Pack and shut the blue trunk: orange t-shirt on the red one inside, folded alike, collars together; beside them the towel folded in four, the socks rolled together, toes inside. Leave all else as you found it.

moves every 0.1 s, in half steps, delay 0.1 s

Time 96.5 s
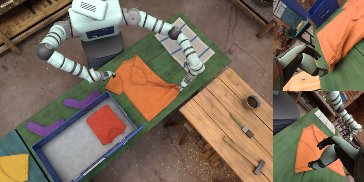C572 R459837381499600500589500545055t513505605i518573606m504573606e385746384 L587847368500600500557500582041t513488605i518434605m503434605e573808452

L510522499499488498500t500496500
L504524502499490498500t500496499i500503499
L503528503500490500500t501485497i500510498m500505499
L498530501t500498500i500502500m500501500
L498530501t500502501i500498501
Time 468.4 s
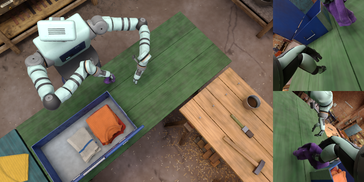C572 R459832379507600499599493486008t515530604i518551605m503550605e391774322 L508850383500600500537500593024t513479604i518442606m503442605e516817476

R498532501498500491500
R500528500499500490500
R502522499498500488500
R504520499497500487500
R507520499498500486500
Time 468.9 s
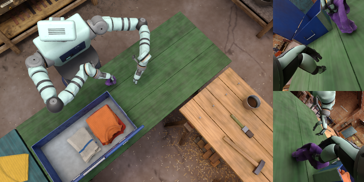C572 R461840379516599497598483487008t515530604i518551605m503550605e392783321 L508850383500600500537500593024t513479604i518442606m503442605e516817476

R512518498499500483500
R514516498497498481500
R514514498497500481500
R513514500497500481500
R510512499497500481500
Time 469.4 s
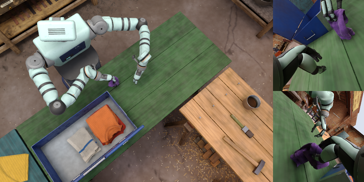C572 R465846378532595495594468487008t515530604i518551605m503550605e392795320 L508850383500600500537500593024t513479604i518442606m503442605e516817476

R510512499497500481500e494534500
R510512499497500481500e496532501
R510512499497500481500
R509510498497500481500
R509510498497500481500
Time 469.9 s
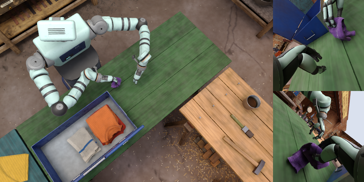C572 R469850378548588493587452488007t515530604i518551605m503550605e391805321 L508850383500600500537500593024t513479604i518442606m503442605e516817476

R507510499497500481500
R503508500497500481500
R500508500497500481500
R498508501499500483500
R496506501499500483500
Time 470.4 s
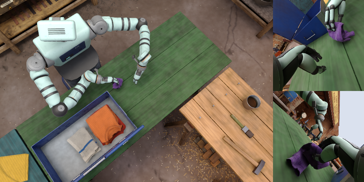C572 R472853378562578491577438490007t515530604i518551605m503550605e388815322 L508850383500600500537500593024t513479604i518442606m503442605e516817476

R496506501497500484500
R496504501497500484500
R494504500498500486500
R494504500498500486500
R496504501500500487500e497510503
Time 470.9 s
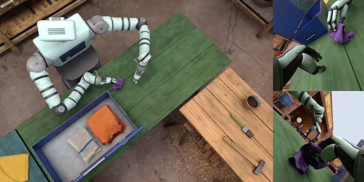C572 R471854378572568490568427491007t515530604i518551605m503550605e385822323 L508850383500600500537500593024t513479604i518442606m503442605e516817476

R496504501498500488500
R494502502497500490500
hold
hold
hold
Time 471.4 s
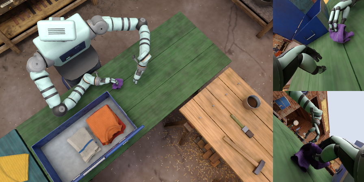C572 R471855378577562489562422492007t515530604i518551605m503550605e384825324 L508850383500600500537500593024t513479604i518442606m503442605e516817476

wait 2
R497496500
hold
R496500501502500499500
R494502500500500497500
R493502501
R493504501
R491506502500500497500
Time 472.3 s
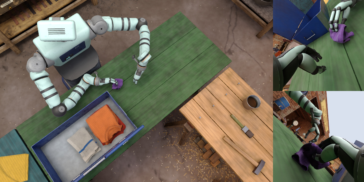C572 R470856378578561489561421492007t515530604i518551605m503550605e384826324 L508850383500600500537500593024t513479604i518442606m503442605e516817476

R491506502
R493504501
R493504501
R493506501500500503500
R493504501
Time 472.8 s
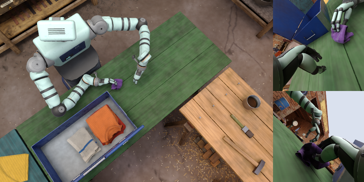C572 R469859378579561489560421492007t515530604i518551605m503550605e382828324 L508850383500600500537500593024t513479604i518442606m503442605e516817476

R493502501
R494502500
hold
hold
R498498501502500514500
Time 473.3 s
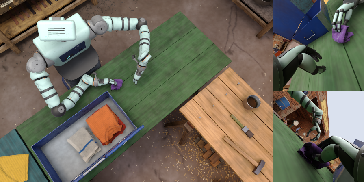C572 R468860378578562489561421492007t515530604i518551605m503550605e382829324 L508850383500600500537500593024t513479604i518442606m503442605e516817476

R498498501505500527500t499506498i499495498m500499499e515466490
R497496500504500533500t498495500i500505500m500507500
R497496500504500536500t498484501i500515501m500515501
R496494501504500536500t498482500i500516500m500516500
R496494501505500535500t499483500i500514500e523448494
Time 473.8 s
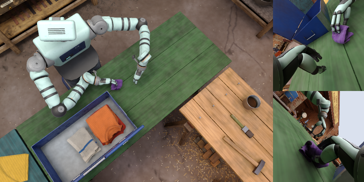C572 R467861378558581492580441489024t513522604i518559606m503559605e385821322 L508850383500600500537500593024t513479604i518442606m503442605e516817476

R496494501505500535500t500492500i500506500
R496494501504500536500i500502500
R494496502505500537500
R494498502505500537500
R496498501505500535500
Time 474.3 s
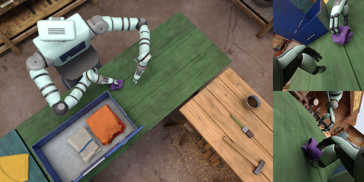C572 R466861378528596496595472487044t513511604i518568605m503568605e392808322 L508850383500600500537500593024t513479604i518442606m503442605e516817476

R496496501506500532500
R496496501505500527500e521454509
R496496501502500524500
R497494500502500522500i500499500
R499494498501500517500
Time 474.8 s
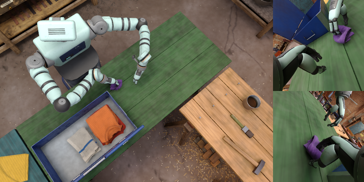C572 R464861379501600500599499487045t513511604i518568605m503568605e398795324 L508850383500600500537500593024t513479604i518442606m503442605e516817476

R497496500501500510500
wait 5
Ri499499500
hold
hold
R497494500499500496500t500496500i500504500m500504500
